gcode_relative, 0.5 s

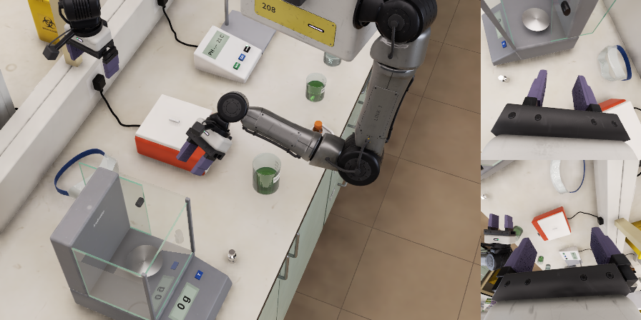R 375 -358 1327, 0 0 -100, 0 -100 0, 94. L 362 -108 1104, 76 -21 -61, -26 -97 1, 46. Base. Camera 1196 601 2527, -51 -34 -79, -56 83 0

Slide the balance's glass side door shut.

T2 G91 G1 X71.1 Y-33.3 Z-2.4 A0.4 B0.2 C15.3 S45.9
